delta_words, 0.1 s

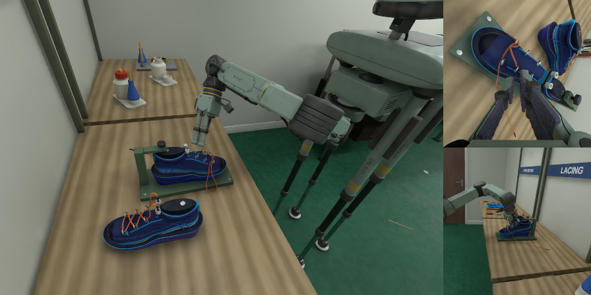R -28 447 569, -18 80 -57, -43 -58 -69, 10. Base. Camera 577, 6 64 77, 100 -10 0

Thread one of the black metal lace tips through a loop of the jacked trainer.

R left 4 down 8 near 2 tipnear 8 ccw 4 tipright 3 B500500500
